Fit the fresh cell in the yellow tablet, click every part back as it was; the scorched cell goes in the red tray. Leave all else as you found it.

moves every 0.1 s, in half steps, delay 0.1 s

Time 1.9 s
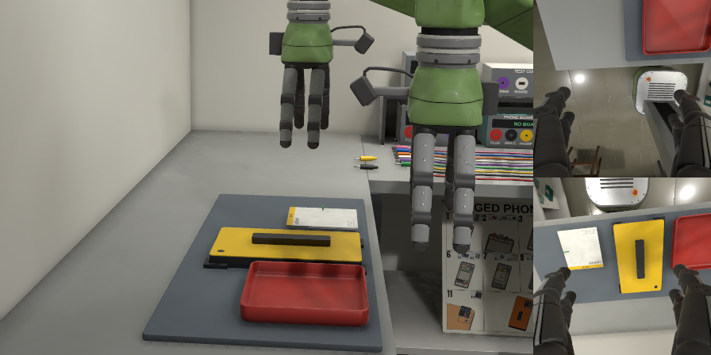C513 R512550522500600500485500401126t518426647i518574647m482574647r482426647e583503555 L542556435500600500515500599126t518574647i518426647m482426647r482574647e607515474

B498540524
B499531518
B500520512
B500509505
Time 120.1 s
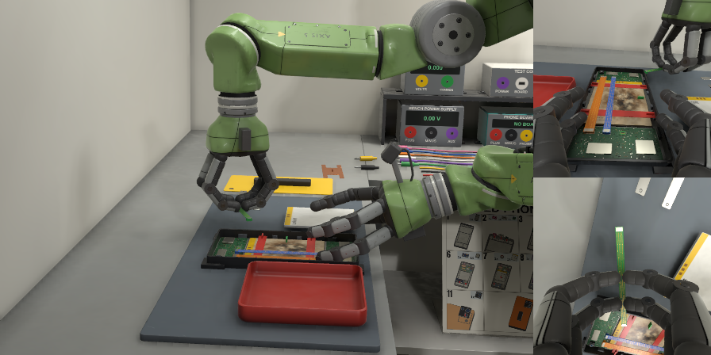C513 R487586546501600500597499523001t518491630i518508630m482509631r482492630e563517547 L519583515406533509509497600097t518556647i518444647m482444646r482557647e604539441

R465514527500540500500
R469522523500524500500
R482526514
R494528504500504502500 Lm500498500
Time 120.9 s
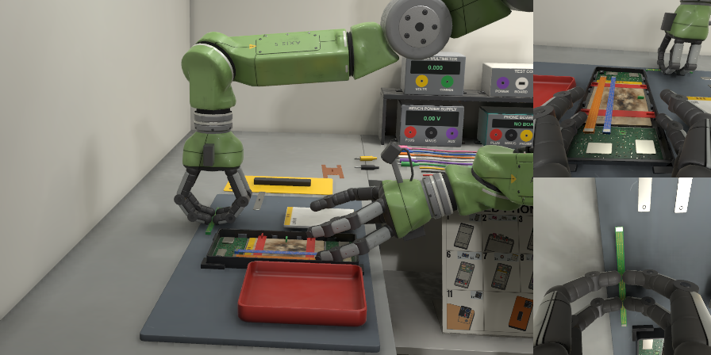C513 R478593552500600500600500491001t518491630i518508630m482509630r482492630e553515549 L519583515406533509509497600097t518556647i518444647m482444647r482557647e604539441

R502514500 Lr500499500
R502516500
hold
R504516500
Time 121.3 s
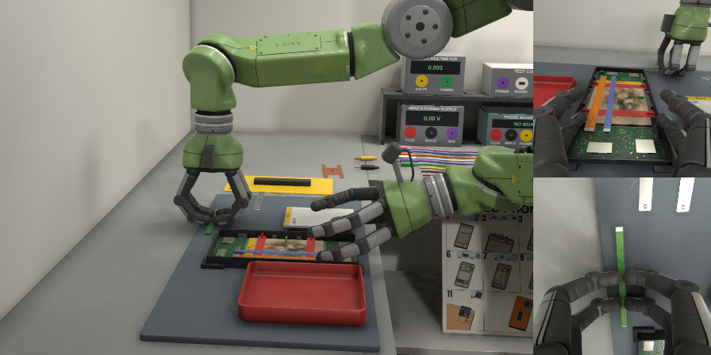C513 R478594552499600500600501491001t518492629i518509630m482509630r482492630e553515549 L519583515406533509508497600097t518556647i518444647m482443647r482557646e604539442

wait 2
R504518500i500499500m500499500r500501500
Rt500501500i500499500m500499500r500501500 Lm500499500
Rt500499500i500501500m500501500r500499500
Rt500498500i500502500m500502500r500498500 Lr500499501
Rt500497501i500503501m500503501r500497501
Rt500496501i500504501m500504501r500496501
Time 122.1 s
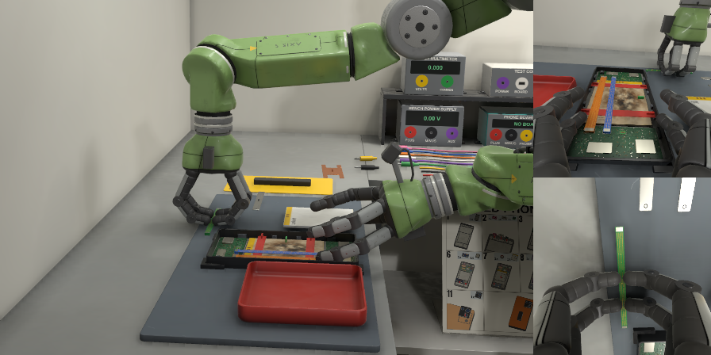C513 R478594552499600500600501491002t518491628i518509628m482510628r482492628e553515549 L519583515406533509508497600097t518556647i518444647m482443647r482557647e604539442

R504506502t500495501i500505502m500505502r500494502
R504496500t500495501i500505502m500505502
R504488500r500495502
R502482500t500499501m500502501
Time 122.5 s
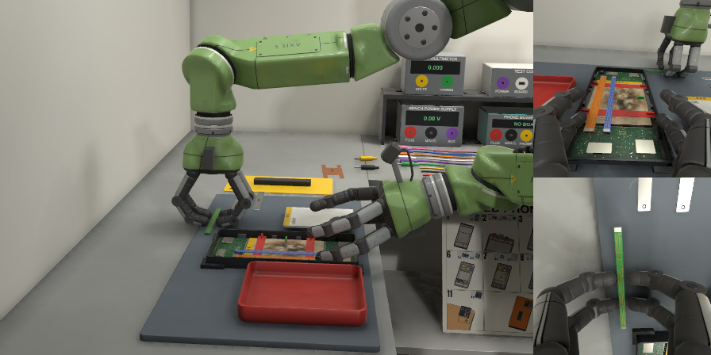C513 R478594552500600500600500491013t518485629i518514630m482515630r482487630e553515549 L519583515406533509508497600097t518556647i518444647m482443647r482557647e604539442

Ri500500501m500499501 Lr500499500
R500494500m500499500
Rm500499500
hold
R502496500
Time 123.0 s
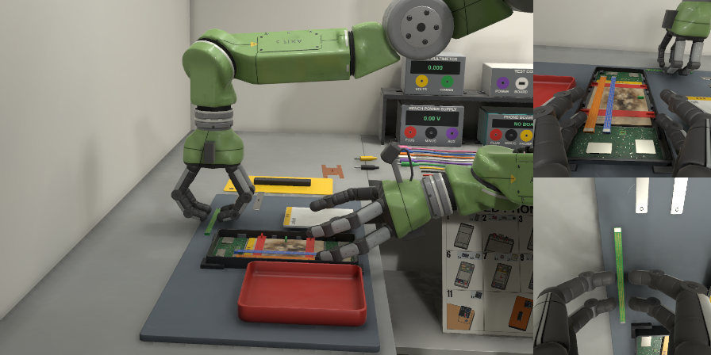C513 R478592552500600500600500491014t518485630i518515631m482515630r482485630e554515549 L519583515406533509508497600097t518556647i518444647m482443647r482556646e604539442

R510480496r500501500
R520464490500496500500
R536468485500476500500
R550482479500454500500
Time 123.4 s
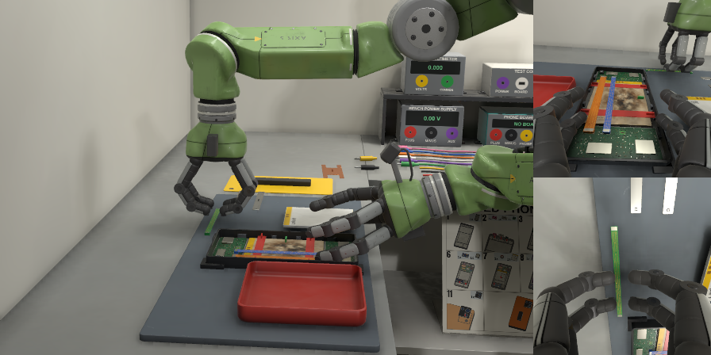C513 R480588551500600500600500492014t518485630i518515631m482515630r482485630e557515549 L519583516406533509508497600097t518556647i518444647m482443647r482556646e604539442

R557492473500442498500 Lr500500501
R555496467500438498500
R549498461500436498500
R541500453500436500500
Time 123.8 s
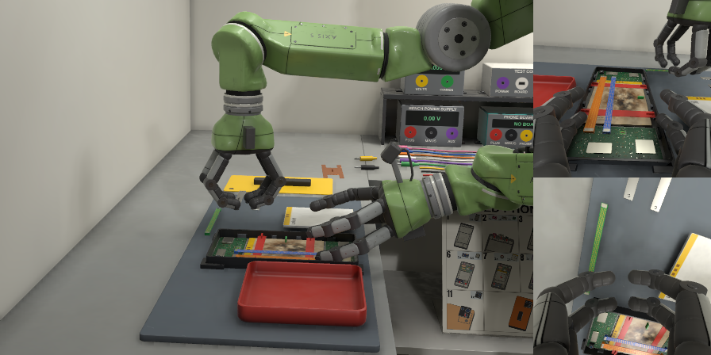C513 R491585546500600500596500530014t518485630i518515631m482515630r482486630e568519547 L519583515406533509508497600097t518556647i518444647m482443647r482557647e604539442

R529500445500436500500
R517500438500436498500e512490480 Le500502502
R505500436500436498500
R497500436500436500500
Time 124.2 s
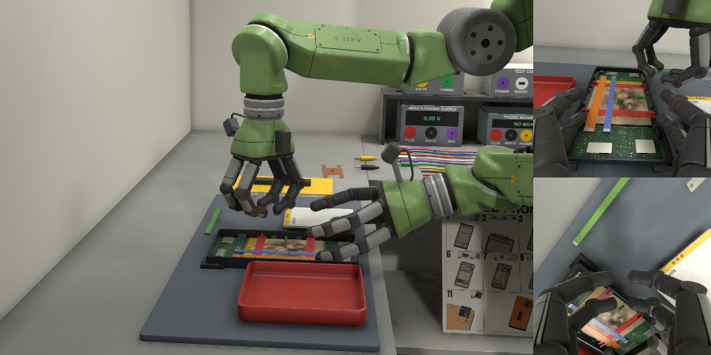C513 R498585535500600500572500570014t518485630i518515631m482515630r482486630e574519543 L519583515406533509508497600097t518556647i518444647m482444647r482557647e604539441

R493498436498438500500
R495500438498438500500 Lr500499500
R499500440500440500500
R509502446500448500500
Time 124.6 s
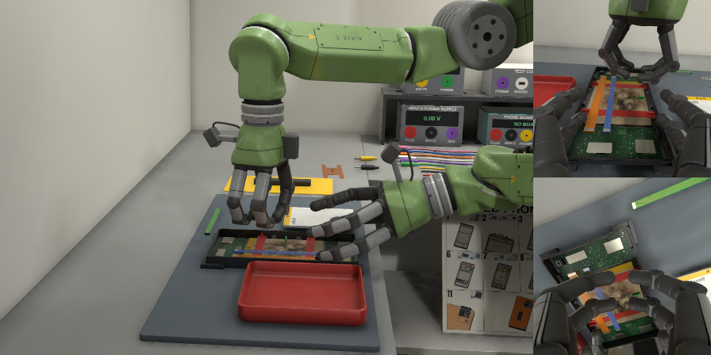C513 R497585521500600500533500594014t518485630i518515631m482515630r482486630e572517538 L519583515406533509508497600097t518556647i518444647m482444647r482557647e604539441

R531504457498468500500
R549508469498488500500
R544514483
R526518495
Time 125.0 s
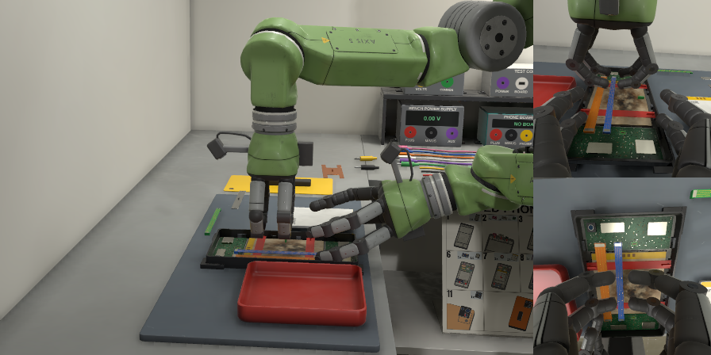C513 R503586512500600500508500600014t518485630i518515631m482515630r482486630e576518536 L519583515406533509508497600097t518556647i518444647m482444647r482557646e604539442

R510514498
hold
R498500500
hold
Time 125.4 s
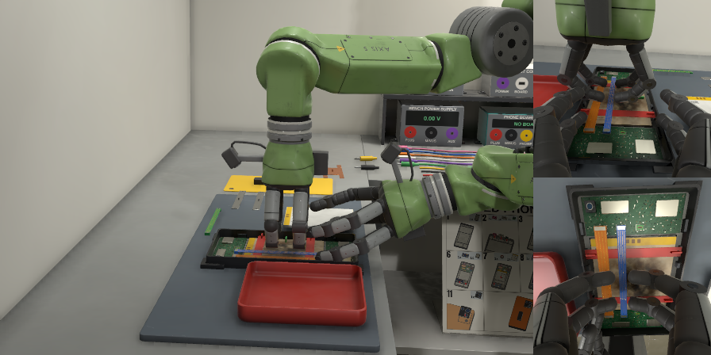C513 R506589511500600500509500600014t518485630i518515631m482515630r482486630e578519536 L519583515406533509508497600097t518556647i518444647m482444647r482557646e604539442

R500502502
R496506502
R494514502
R494518502
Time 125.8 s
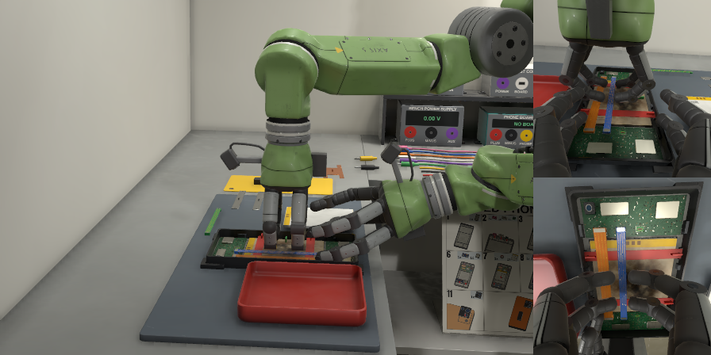C513 R505590511500600500509500600014t518485630i518515631m482515630r482486630e578520536 L519583515406533509508497600097t518556647i518444647m482444647r482557646e604539442

R498518502
R500510500
hold
Rt500500501 Lr500499501
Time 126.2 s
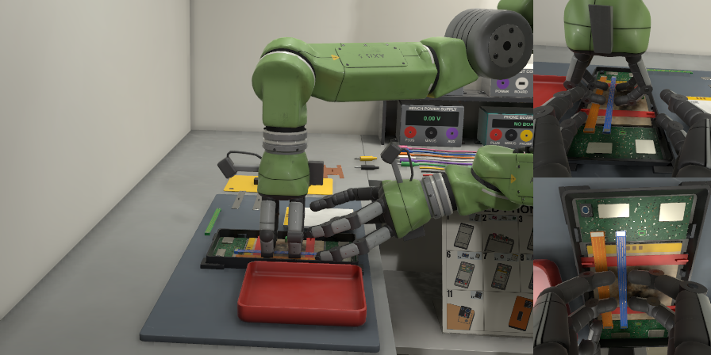C513 R505592511500600500509500600013t518485630i518515631m482515630r482486630e577520536 L519583515406533509508497600097t518556647i518444647m482444647r482557646e604539442

Rr500499501
Rt500502501i500497500m500497500r500502501 Lm500499499
Rt500504501i500495500m500495500r500504501
R500504502t500504501i500495500r500504501
Rt500504500i500495500m500495500r500505500
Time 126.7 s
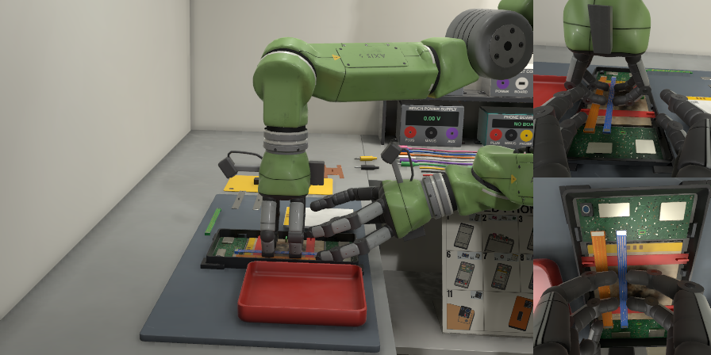C513 R505592511500600500509500600007t518489630i518512631m482512631r482489630e577520536 L519583515406533509508497600097t518556647i518444647m482444646r482557647e604539442

Rt500503500i500500499m500501500r500505500
Rt500499500i500499500m500499500r500501500
Rt500502498i500494497m500495497r500504497
R502500502500498500500m500494497r500504497 Lm500498500
R502498500
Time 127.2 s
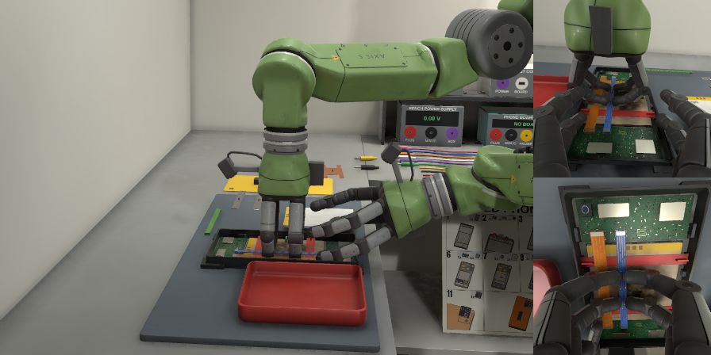C513 R505592511500600500509500600003t518491630i518510631m482510631r482491631e577520536 L519583515406533509508497600097t518556647i518444647m482444646r482557647e604539441

R500494500r500505497 Lm500498501
R500490500 Lr500499500
R500486500
R502486500 Lm500499500
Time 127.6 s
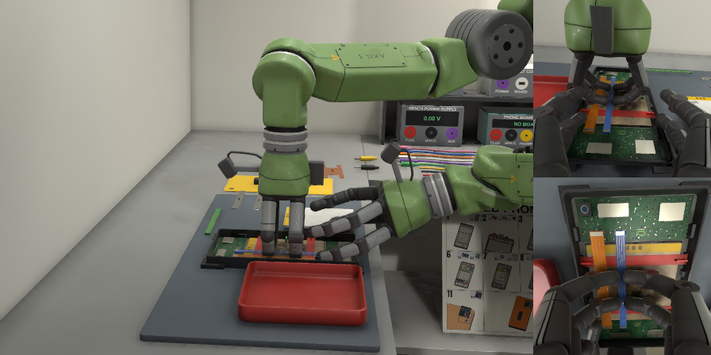C513 R505592511500600500508500600003t518491630i518509631m482510630r482491630e577520536 L519583516406533509508497600097t518556647i518444647m482443647r482556647e604539441

R500490500
R500490500
R500492500 Lm500500499
R500494500
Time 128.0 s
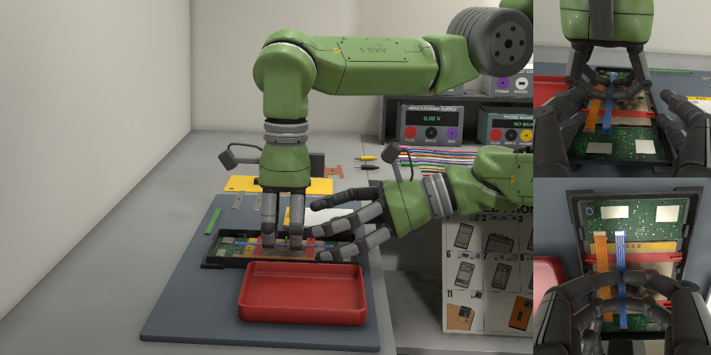C513 R505589511500600500508500600003t518490630i518509631m482510630r482491630e578519536 L519583515406533509508497600097t518556647i518444647m482443647r482556646e604539442

R500496502
hold
hold
hold
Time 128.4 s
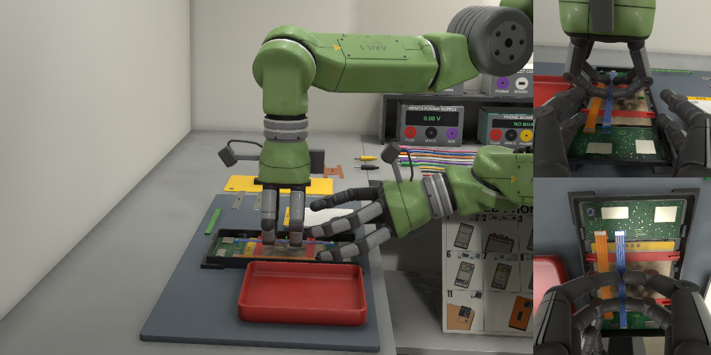C513 R505588511500600500508500600003t518490630i518509631m482510630r482491630e578519536 L519583515406533509508497600097t518556647i518444647m482444646r482557646e604539442

R480492506
R460486511500504500500 Lm500499500
R453484527500518500500
R463490543500534500500
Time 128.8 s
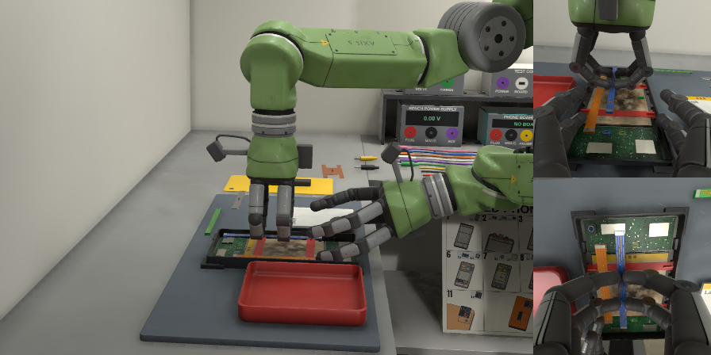C513 R500586513500600500510500599003t518490630i518509631m482510630r482491630e574518536 L519583515406533509508497600097t518556647i518444647m482444646r482557646e604539442

R481492554500548500500i500496497 Lr500499501
R497496556500558500500t500502499i500496498m500496498r500504498
R505498556500562500500t500501499m500497498
R505500554502564500500i500497498 Lm500499500
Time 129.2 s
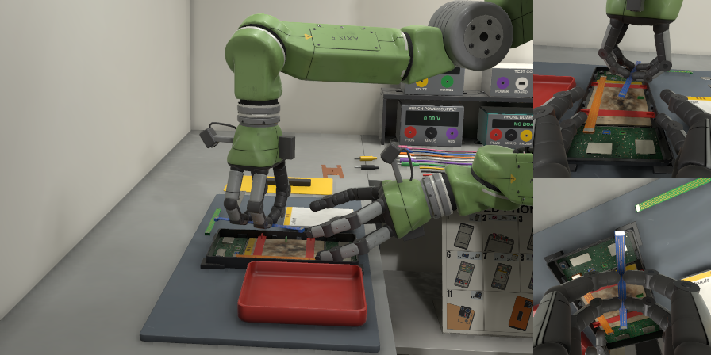C513 R496585524500600499545500589003t518490630i518509631m482510630r482491631e571517539 L519583515406533509508497600097t518556647i518444647m482444646r482556647e604539441

R501500554502562500500r500503498
R499502554500562500500
R493502554500564500500m500498499
R489502552502564500500
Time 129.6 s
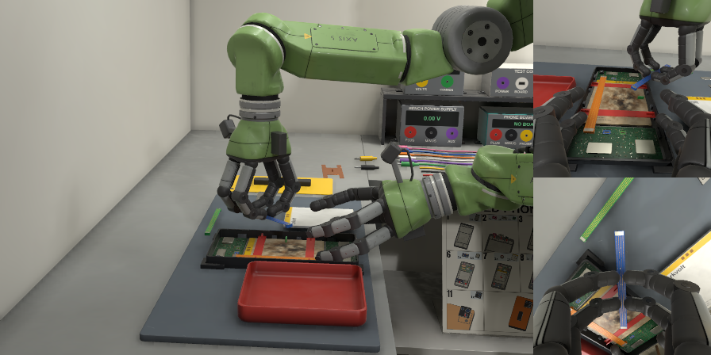C513 R496585535500600499580500560003t518490630i518509630m482509630r482491630e573519543 L519583515406533509508497600097t518556647i518444647m482444647r482556647e604539441

R481500550502562500500i500498499 Lr500500501
R477502548500562500500
R475504543500558500500
R473508539500554500500
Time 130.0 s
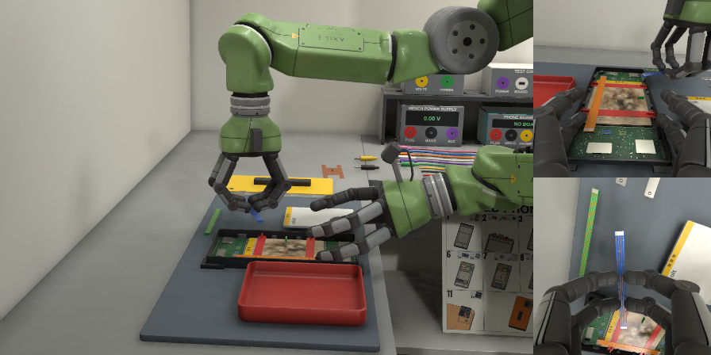C513 R491586546500600500599500513003t518490630i518509630m482510630r482491630e568519547 L519583515406533509509497600097t518556647i518444647m482444647r482557647e604539441

R475514535502540500500
R479522530502526500500
R488528518 Lr500499500
R496528506500504502500
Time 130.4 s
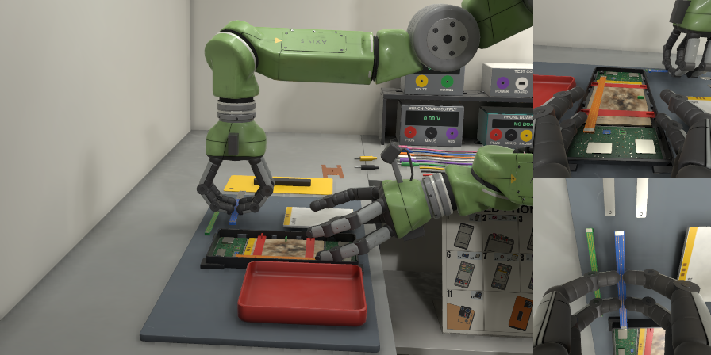C513 R487589552501600500600499492003t518490630i518509630m482510630r482491630e563519549 L519583516406533509509497600097t518556647i518444647m482444647r482557647e604539441

R502522500
R500514500
R500512500
R502512500
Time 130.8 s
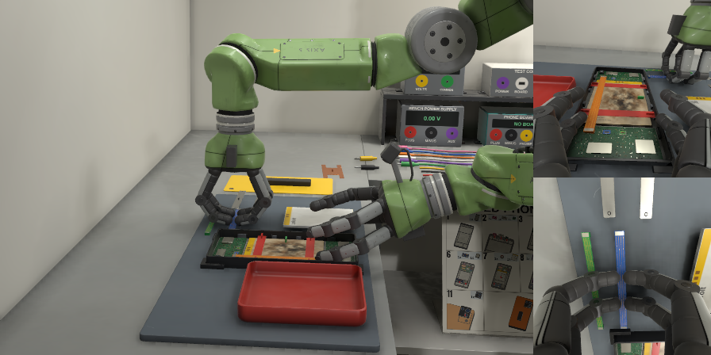C513 R487593552500600500600500491003t518490630i518509630m482510630r482491630e563520549 L519583516406533509508497600097t518556647i518444647m482444647r482556647e604539441

R502514500
R502516500
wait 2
R504518500i500498500m500499500r500501500
Rt500500501i500499500m500499500r500501500
R504518500t500499500i500501500m500501500r500499500
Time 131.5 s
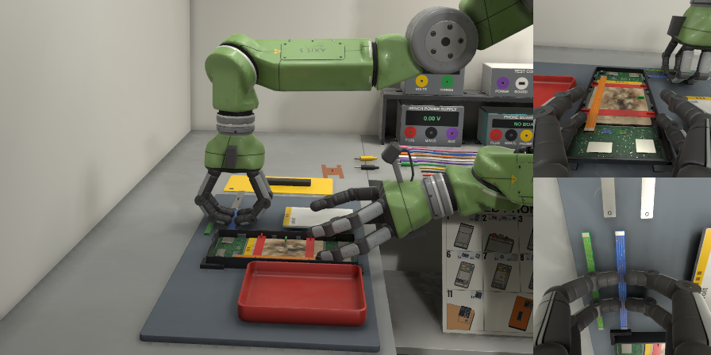C513 R486594552499600500600501492003t518491629i518510629m482510629r482491629e563520549 L519583515406533509508497600097t518556647i518444647m482444647r482557647e604539442

Rt500498500i500502500m500502500r500498500 Lm500498501r500499500
Rt500497501i500503501m500503501r500497501
R504514500t500496501i500504501m500504501r500496501 Lm500498500
R504506500t500495501i500505502m500505502r500495502
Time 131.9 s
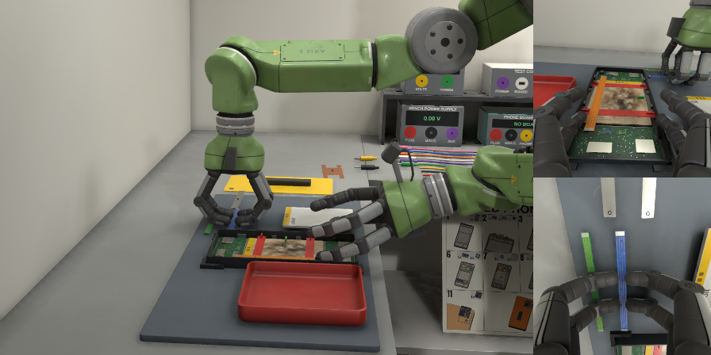C513 R486594552499600500600501492007t518489629i518512628m482512628r482490628e563520549 L519583515406533509508497600097t518556647i518444647m482443648r482556646e604539442

R504496500t500495501r500494502 Lm500499499
R504488500t500496501i500504502m500504502r500494502
R502484500t500499500i500502501m500501501
R500488498i500500501r500499500
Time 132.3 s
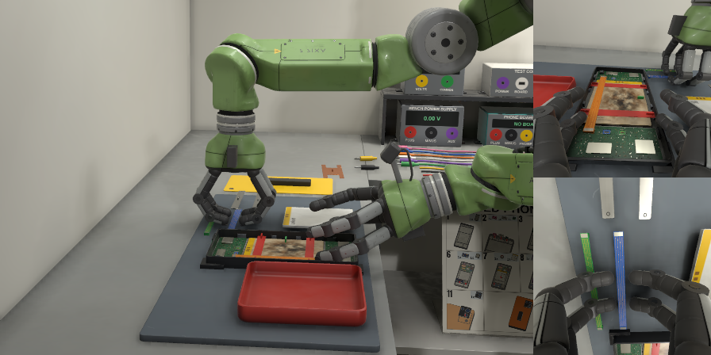C513 R487593552500600500600500492016t518484630i518516630m482516630r482484630e563520549 L519583516406533509508497600097t518556647i518444647m482443647r482556646e604539442

Rt500501500m500499500
R500498500t500500501r500501500 Lm500500499
hold
Lr500500501
R502500500 Lm500499500
R502490500
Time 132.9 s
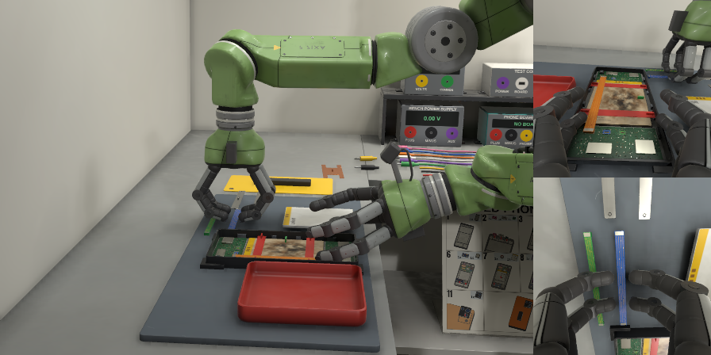C513 R487592552500600500600500492016t518484630i518516631m482516630r482484630e563520549 L519583515406533509508497600097t518556647i518444647m482444646r482557646e604539442

R502476500
R500464500
R502464500
R500468500 Lm500499501
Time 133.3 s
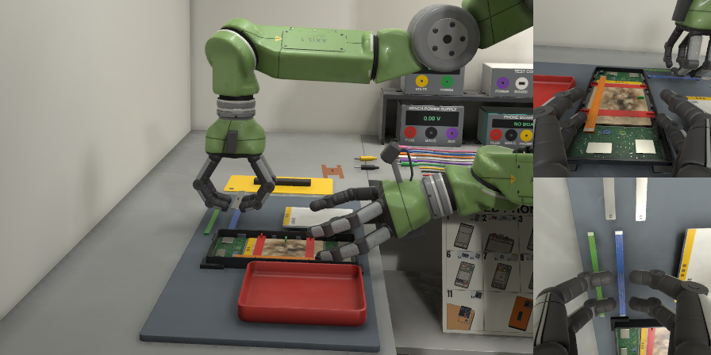C513 R487587552500600500600500492016t518484630i518516631m482516630r482484630e564519549 L519583516406533509508497600097t518556647i518444647m482444646r482557647e604539441

R500478500
R500488500
Lm500499500
hold
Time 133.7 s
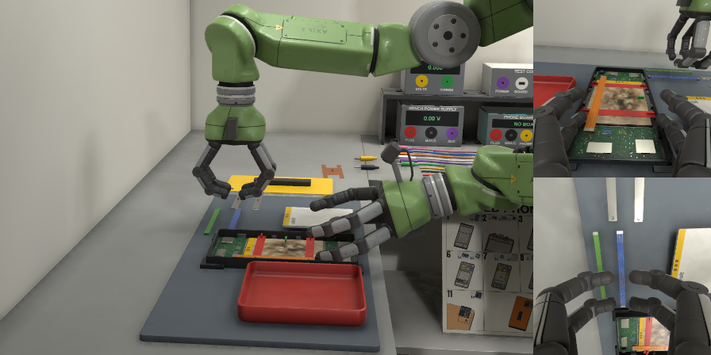C513 R487583552500600500600500492016t518484630i518516631m482516630r482484630e564518549 L519583515406533509508497600097t518556647i518444647m482443647r482557647e604539442

Lr500500499
Lm500499499
Rt500498503i500503502m500502503r500497503
Rt500486512i500514511m500514512r500486512 Lr500500501
Rt500468517i500535518m500535518r500465518
Rt500454512i500547513m500547513r500453513
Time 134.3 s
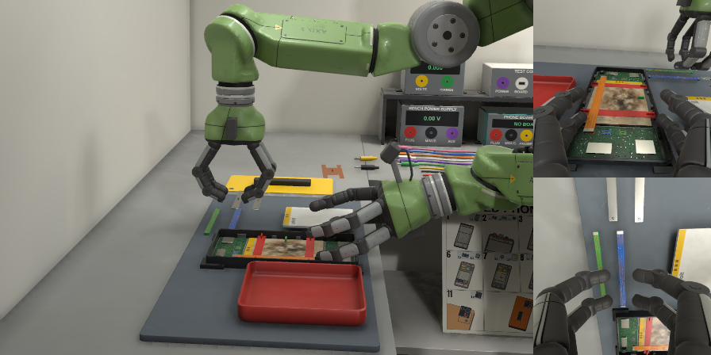C513 R487583552500600500600500492034t518475639i518525639m482525639r482475639e564517549 L519583516406533509508497600097t518556647i518444647m482444647r482557646e604539442

Rt500460504i500541504m500541504r500459504
Rt500475499i500525498m500525498r500475498
Rt500489498
hold
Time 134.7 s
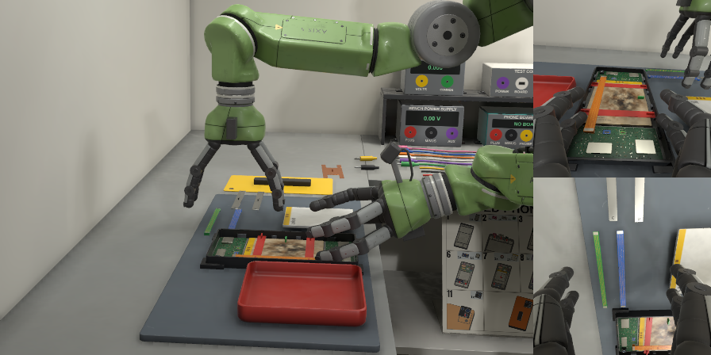C513 R487583552500600500600500492126t518428648i518572647m482572648r482428647e564517549 L519583516406533509508497600097t518556647i518444647m482444647r482557646e604539442

hold
R512492490500494500500t500509500i500495500m500495500r500505500
R522486482500486500500t500513500i500489500m500489500r500511500e520496492 Le500502502
R528488479500476500500t500511499i500489499m500489499r500511499
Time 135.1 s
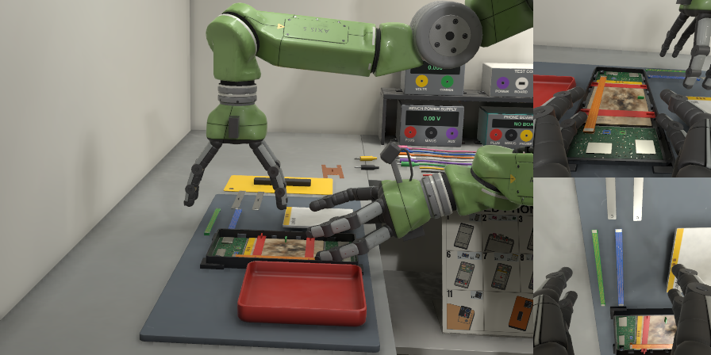C513 R488582551500600500600500495122t518432647i518570647m482570647r482430647e564518549 L519583516406533509508497600097t518556647i518444647m482444647r482557646e604539442

R529494477500468500500t500508499i500490499m500490499r500510499
R527500473500464498500t500506500i500490500m500490500r500511500 Lr500499501
R525500471500462498500t500505500i500488500m500488500r500512500
R519500470500464500500t500505500i500488500m500488500r500512500
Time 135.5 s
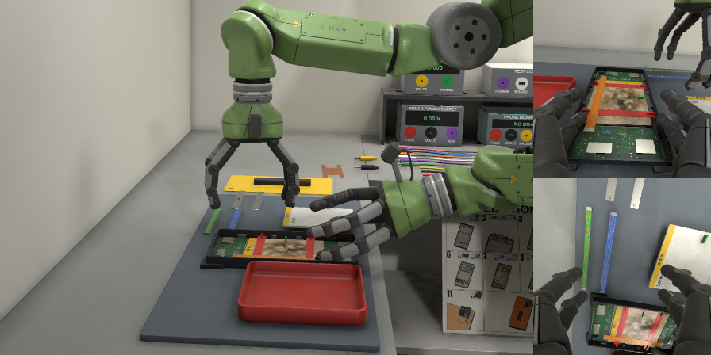C513 R494581546500600500598500518097t518443647i518556647m482556647r482445647e570518547 L519583515406533509508497600097t518556647i518444647m482444647r482557647e604539441

R515500466500464500500t500506500i500489500m500489500r500512500
R509500464500464500500t500507500i500488500m500488500r500512500
R507500462500464500500t500508500i500488500m500488500r500512500 Lm500498500
R505500464498464500500t500509500i500488500m500488500r500512500
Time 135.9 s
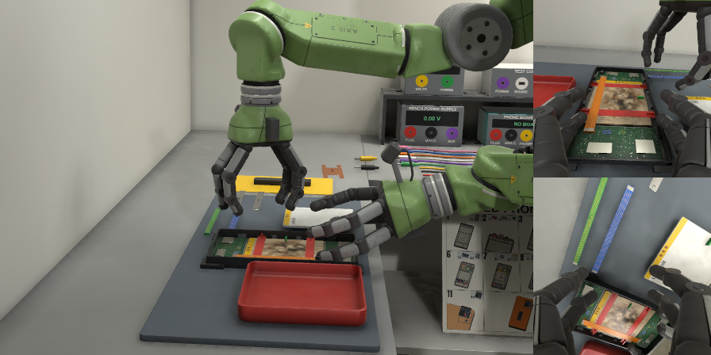C513 R497581539500600501590500543074t518451646i518541647m482541647r482460647e573518544 L519583515406533509508497600097t518556647i518444647m482444647r482557647e604539441

R501500462498462500500t500509500i500488500m500488500r500512500
R499500464500464500500t500509500i500488500m500488500r500512500
R497498462500464500500t500512500i500488500m500487500r500512500
R497498462500464500500t500512500i500487500m500487500r500512500
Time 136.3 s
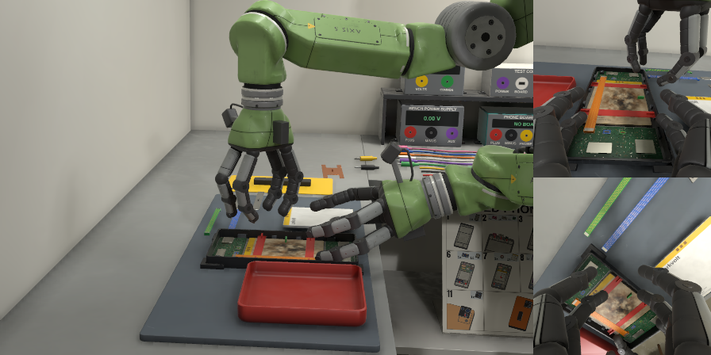C513 R497581531500600500576500565048t518463647i518526647m482526647r482474647e573518542 L519583515406533509508497600097t518556647i518444647m482443647r482557647e604539441

R499500462500464500500t500512500i500494500m500494500r500505500
R499500464500464500500t500512500i500494500m500495500r500506500
R497500464498464500500t500512500 Lr500499500
R497500464498464500500t500502499i500493498m500493498r500507498
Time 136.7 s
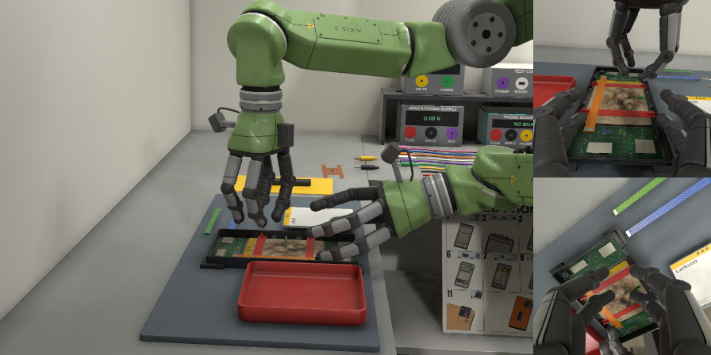C513 R496580523500600501556500583022t518479647i518517647m482517647r482483647e572516539 L519583515406533509508497600097t518556647i518444647m482444647r482557647e604539441

R497500464500464500500t500501500i500499500m500499500r500501500
R497498462500464500500t500501500i500499500m500499500r500501500
R497500462500462500500t500505499i500496499m500496499r500504499
R499500464500462500500t500501500i500501500m500501500r500499500
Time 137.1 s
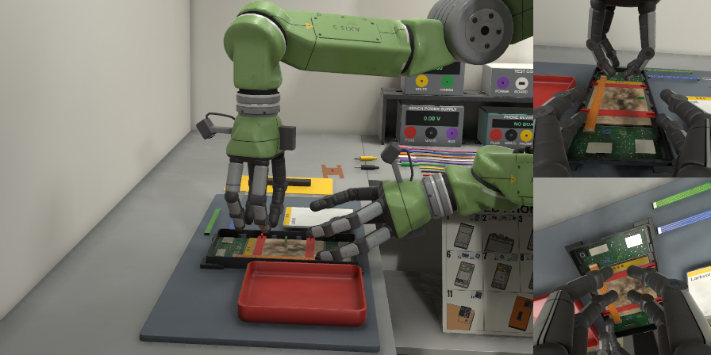C513 R496581515500600500532500595015t518482646i518514647m482514647r482486646e570515536 L519583515406533509508497600097t518556647i518444647m482443647r482556646e604539441

R503500466500466500500t500501500i500499500m500499500r500501500
R513500466498474500500t500501501i500503501m500503501r500497501
R525500471498484500500
R534502479500492500500
